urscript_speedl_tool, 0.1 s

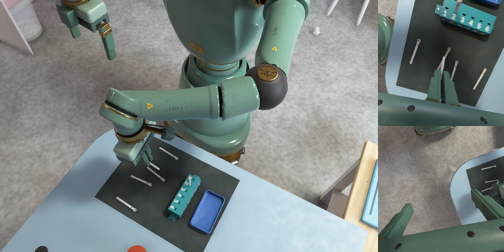R -225 500 553, 0 100 0, 80 0 -61, 110. L -108 703 351, 13 99 -5, -42 1 -91, 4. Camera 771, 0 84 54, 100 0 0

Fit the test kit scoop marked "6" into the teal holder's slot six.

speedl(in_tool([0.000, 0.001, 0.000, 0.00, 0.00, 0.00]), a=5) # right
rq_move(0) # right
speedl(in_tool([0.137, 0.077, -0.044, -0.04, -1.15, 0.13]), a=5) # left
rq_move(254) # left
